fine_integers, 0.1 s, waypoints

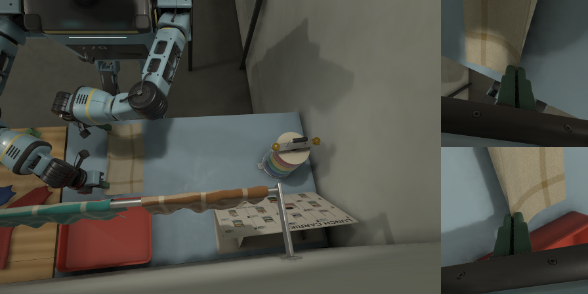R 561 -47 47, 0 42 -91, 1 91 42, 2. L 324 -49 47, 0 42 -91, -1 -91 -42, 2. Base. Camera 832 252 1106, -35 13 -93, 9 99 10
56079,-4730,4687,237,30668,6765,188,32370,-4888,4663,-27126,91,73,185,0,0,0

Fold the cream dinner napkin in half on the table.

56109,-6146,3732,247,30650,6800,0,32345,-6234,3663,-27101,87,48,0,-6,7,-7
